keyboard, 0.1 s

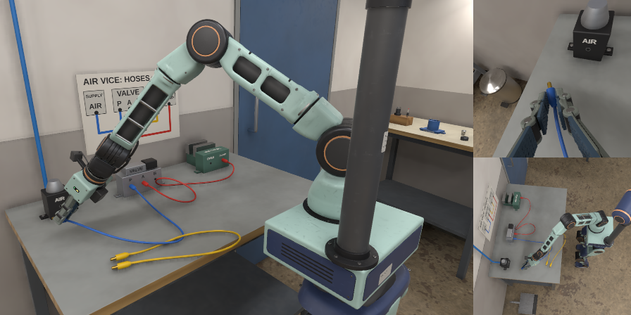R -480 464 829, -64 75 18, 27 1 96, 15. Base. Camera 540, 0 32 95, 100 -1 0

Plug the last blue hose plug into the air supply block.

> a2 r2 w11 e4 x15
